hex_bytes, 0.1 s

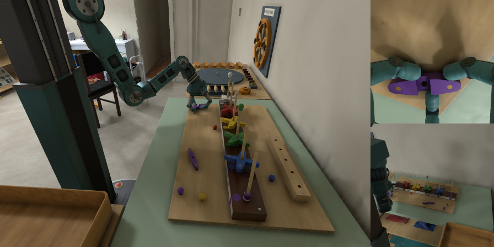R 55 464 927, 4 100 1, -99 4 15, 32, tips 0 -24 135, 21 12 136, -21 12 136. Base. Camera 476, -1 51 86, 100 1 0

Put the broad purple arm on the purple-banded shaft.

8007FF7B7800800800CE5800800800800800800800800800800800800
